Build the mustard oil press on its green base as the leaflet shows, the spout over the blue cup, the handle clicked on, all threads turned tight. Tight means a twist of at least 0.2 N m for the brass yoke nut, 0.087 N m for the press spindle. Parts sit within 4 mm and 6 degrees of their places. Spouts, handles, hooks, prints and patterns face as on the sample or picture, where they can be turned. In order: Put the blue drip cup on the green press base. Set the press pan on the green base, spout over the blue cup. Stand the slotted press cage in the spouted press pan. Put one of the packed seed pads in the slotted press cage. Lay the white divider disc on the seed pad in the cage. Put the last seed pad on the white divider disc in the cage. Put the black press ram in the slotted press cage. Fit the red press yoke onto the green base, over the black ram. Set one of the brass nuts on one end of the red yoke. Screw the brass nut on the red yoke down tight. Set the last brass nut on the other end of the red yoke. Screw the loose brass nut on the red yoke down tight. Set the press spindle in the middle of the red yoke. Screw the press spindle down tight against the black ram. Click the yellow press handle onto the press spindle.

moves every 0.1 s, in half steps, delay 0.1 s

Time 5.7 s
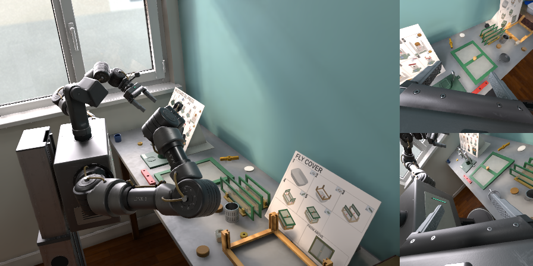C525 R460649565477561576594535501110e491646465 L430669709572565475464505407110e325653713

hold
R500498500
R500496500
R500490500e500490500 Le497494498
R500486500e500484500 Le493488495
R500480500e501480498 L500502500e491484496
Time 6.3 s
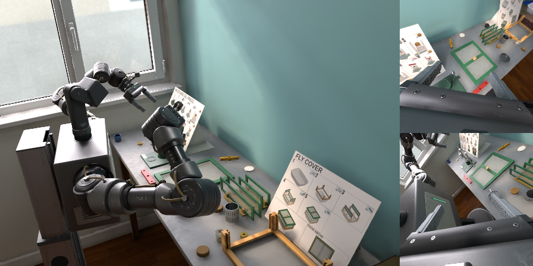C525 R460647565477561576593536500110e491645465 L431669709572565475464505407110e325652713

R498478499e501478498 Le491482496
R500472500e500472500 Le489480495
R500468500e500468500 Le490476493
R500464500e500464500 Le490472493
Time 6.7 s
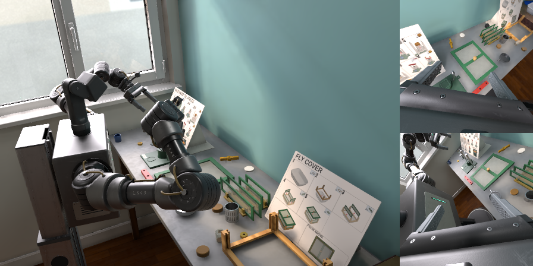C525 R460642565477561576593536500110e491639465 L431669709572565475464505407110e323648712

R498460499e500462500 Le490470493
R501460498e500462500 Le490472493
R501456498e500458500 Le492470494
R500454500e500454500 Le492466494
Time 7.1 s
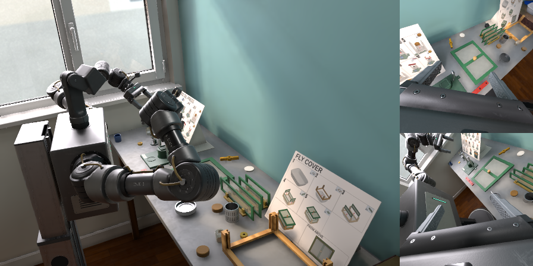C525 R460634565477561576593536500110e491631465 L431669709572565475464505407110e321642711

R499452502e500452500 Le492464494
R500454500e499454502 Le492464494
R500454500e500456500 Le493466495
R500460500e500460500 Le495466497
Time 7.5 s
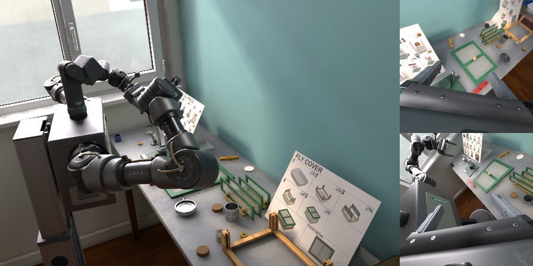C525 R460625565477561576593536500110e491622465 L431669709572565475464505407110e320635710

R500462500e500462500 Le497468498
R500462500e500464500 Le497468501
R498462499e500464500 Le498468499
R498464499e500464500 Le498470499
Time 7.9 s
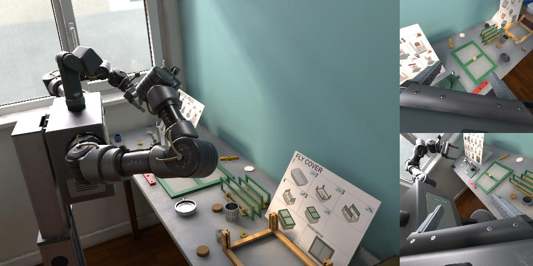C525 R460617565477561576593536501110e491614466 L431669709572565475464505407110e319629710

R500464500e500464500 Le498470499
R500466500e500466500 Le500470500
R500466500e500466500 Le500470500
R501466498e501466498 L500498500e502470501
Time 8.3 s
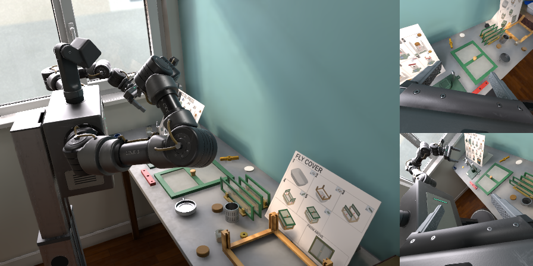C525 R460610565477561576593535500110e491607466 L430670709572565475464504407110e319623710

R501470498e501466498 Le502468501
R500472500e502468497 Le502468501
R500478500e501476498 Le502474501
R500482500e500482500 Le502482501
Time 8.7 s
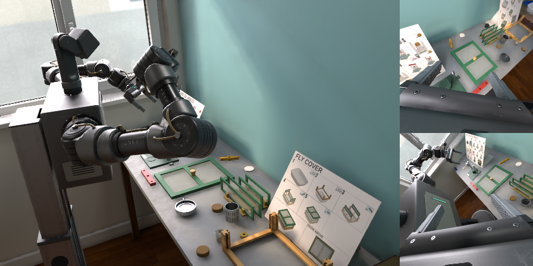C525 R460604565477561576594535500110e491601465 L431669709572565475464505407110e319617710

R500486500e500486500
R500490500
hold
hold
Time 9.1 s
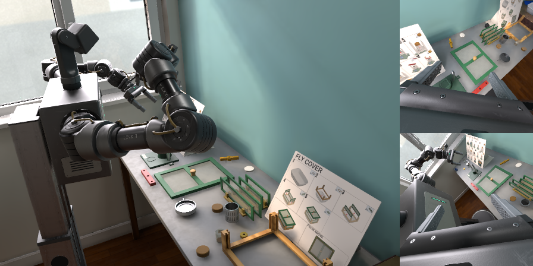C525 R460601565477561576594535500110e491599465 L430669709572565475464504407110e320615710

hold
hold
L484514520499488502460
L467532540497478501460
L449546560496468502460
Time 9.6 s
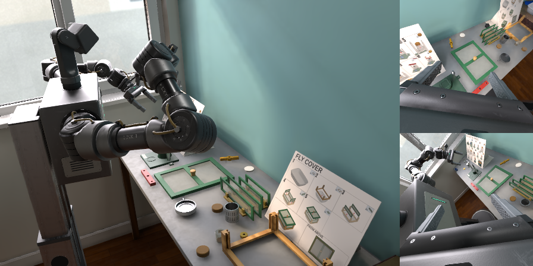C525 R460601565477561576593536500110e491599465 L429671712573565478468504405110e317615708

L442552567496462502500e462516464
L439556570496460502470
L441558571496458502500
L440558573498460503500
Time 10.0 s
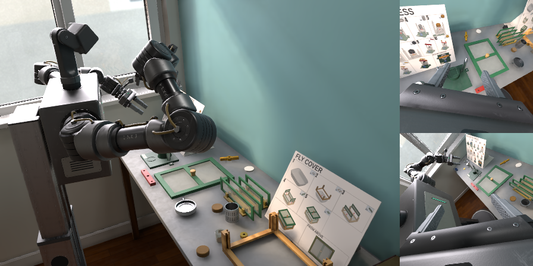C525 R460601565477561576594535501110e491599465 L417682725575566495493501400064e310618702

L437558573499458504500
L438558572501460503500e478532475
L437558573499458502500
L437558573499460502500
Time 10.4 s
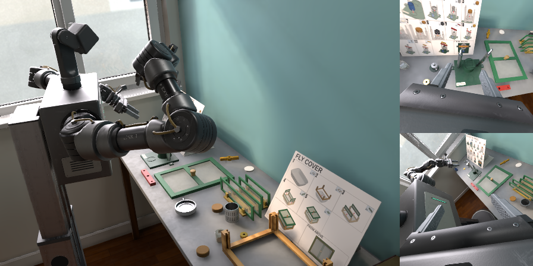C525 R460601565477561576593536500110e491599465 L405694740572567516521500402064e305624697

L435556572501458503500
L437558570501458503500e493538485
L437558570501460503500e496542488
L435558572499460502500e503542495
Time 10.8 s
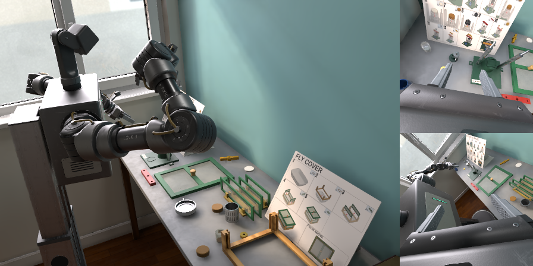C525 R460601565477561576593535500110e491599465 L393705755564568535548500412064e304631694

L434558571499460502500e505542496
L434558571499458502500e508544498
L434558571499458502500e513544502
L435556569499458502500e518546505
